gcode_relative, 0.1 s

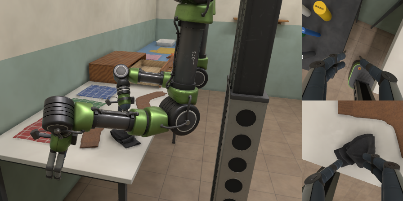R 376 -83 92, 1 -2 -100, 50 -86 2, 48, tips 0 -33 146, 12 32 147, -12 32 146. L 433 373 150, 20 6 -98, 26 -97 0, 34, tips 0 26 145, 12 -25 147, -12 -25 147. Base. Camera 21 938 642, 20 -91 -37, -97 -23 3

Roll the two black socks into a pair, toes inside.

T1 G91 G1 X3.8 Y-7.0 Z-0.9 A0.6 B0.5 C0.1 S43.4
T1 M100 (thumb) 0.0 4.4 -1.0
T1 M100 (index) 0.0 -3.4 -1.0
T1 M100 (middle) 0.0 -3.0 -1.0
T2 G91 G1 X0.0 Y0.0 Z0.0 A0.0 B0.0 C0.0 S34.0
